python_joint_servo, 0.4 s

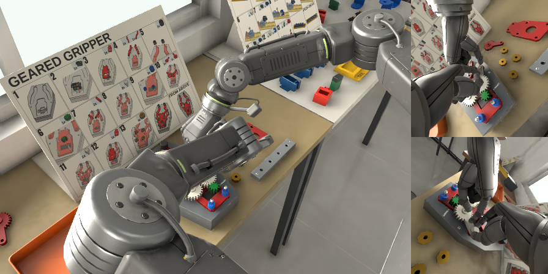R joints 93 46 -106 94 117 -47 -45, 526 -128 64, 0 0 -100, 20 98 0, 4, tips 13 27 104, 13 50 105, 5 38 53, -8 35 47, -18 35 43. L joints 106 5 -115 102 70 -60 89, 462 -87 66, -15 4 -99, -95 28 15, 0, tips 27 -65 79, 24 -92 102, 4 -33 53, -8 -32 49, -19 -32 46. Torso joints 605. Base. Camera 200 315 701, 40 -57 -72, -81 -59 1
right.servo_j([1.631, 0.805, -1.854, 1.634, 2.049, -0.814, -0.780])
right.gripper.move(0.004)
right.move_thumb(0.013, 0.027, 0.104)
right.move_index(0.013, 0.050, 0.105)
right.move_middle(0.005, 0.038, 0.053)
right.move_ring(-0.008, 0.035, 0.047)
right.move_little(-0.018, 0.035, 0.043)
left.servo_j([1.846, 0.091, -2.010, 1.774, 1.224, -1.041, 1.558])
left.gripper.move(0.000)
left.move_thumb(0.027, -0.065, 0.079)
left.move_index(0.024, -0.092, 0.102)
left.move_middle(0.004, -0.033, 0.053)
left.move_ring(-0.008, -0.032, 0.049)
left.move_little(-0.019, -0.032, 0.046)
torso.move(0.605)
base.move(0.000, 0.000, 0.000)

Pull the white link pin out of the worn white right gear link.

right.servo_j([1.639, 0.806, -1.848, 1.634, 2.053, -0.824, -0.776])
right.gripper.move(0.000)
right.move_thumb(0.016, 0.045, 0.098)
right.move_index(0.016, 0.033, 0.098)
right.move_middle(0.005, 0.037, 0.053)
right.move_ring(-0.009, 0.036, 0.046)
left.servo_j([1.837, 0.086, -2.013, 1.757, 1.247, -1.042, 1.536])
left.move_index(0.024, -0.088, 0.103)
left.move_ring(-0.008, -0.032, 0.050)
left.move_little(-0.018, -0.032, 0.046)
